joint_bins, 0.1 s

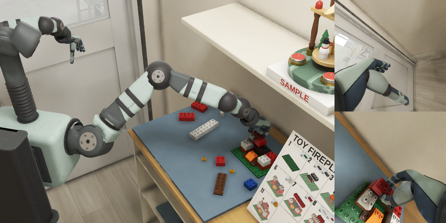R joints 144 33 -76 79 -41 -13 5, 342 -711 85, 0 0 -100, 70 -72 0, 26, tips 13 20 104, 20 59 105, 5 59 105, -8 36 47. L joints 155 10 53 94 57 -26 -8, 516 59 234, 0 0 -100, -100 0 0, 81, tips 13 10 103, 18 -89 104, 3 -89 105, -11 -90 102. Torso joints 649. Base. Camera -806 -761 1063, 75 25 -61, 28 -96 -5

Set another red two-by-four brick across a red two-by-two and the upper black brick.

128 129 128 127 128 128 128 37 128 128 128 128 128 128 128 128 128 128 128 128 128 128 128 128 128 128 128 255 128 128 128 128 128 128 128 128 128 128 128 128 128 128 128 128
